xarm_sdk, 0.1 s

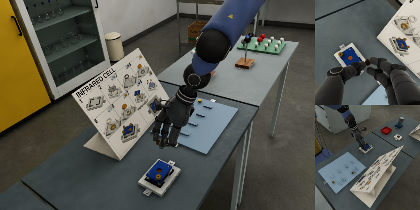R 839 194 105, 40 22 -89, 66 -74 11, 5, tips 0 -16 176, 15 15 179, -15 8 176. Camera 490 718 684, 46 -69 -57, -86 -49 -10
arm.set_servo_cartesian([839.0, 193.6, 104.8, 172.9, -26.5, 45.0])
arm.set_gripper_position(26)
arm.move_thumb(0.0, -15.6, 176.2)
arm.move_index(15.2, 14.6, 178.5)
arm.move_middle(-15.2, 8.3, 176.1)

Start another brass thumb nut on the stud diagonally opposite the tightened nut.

arm.set_servo_cartesian([837.3, 214.3, 92.5, 173.2, -13.2, 60.5])
arm.set_gripper_position(0)
arm.move_thumb(0.0, -11.6, 174.4)
arm.move_index(15.2, 9.1, 176.6)
arm.move_middle(-15.2, 8.4, 176.1)
